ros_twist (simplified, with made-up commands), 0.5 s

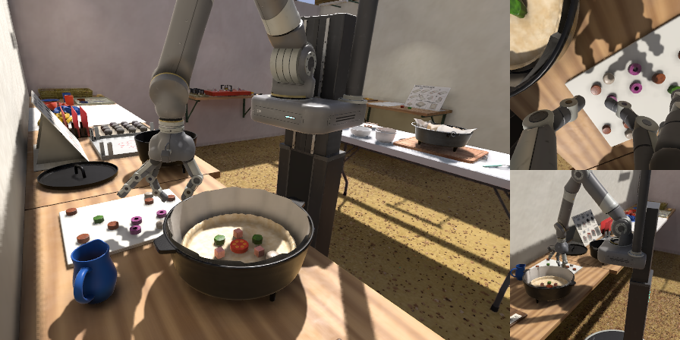R 468 -41 96, 1 -1 -100, 75 -66 1, 34, tips 0 -30 176, 30 125 157, 0 28 179, -30 125 157. Base. Camera 810 601 439, -66 -66 -35, -72 70 5

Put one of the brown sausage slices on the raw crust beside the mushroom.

twist: {linear: {x: 0.000, y: -0.006, z: -0.049}, angular: {x: 0.01, y: 0.01, z: -0.08}}
gripper: {position: 0.034}
thumb: {thumb_x: 0.000, thumb_y: 0.000, thumb_z: 0.000}
index: {index_x: 0.000, index_y: 0.000, index_z: 0.000}
middle: {middle_x: 0.000, middle_y: 0.000, middle_z: 0.000}
ring: {ring_x: 0.000, ring_y: 0.000, ring_z: 0.000}
cmd_vel: {linear: {x: 0.000, y: 0.000}, angular: {z: 0.000}}
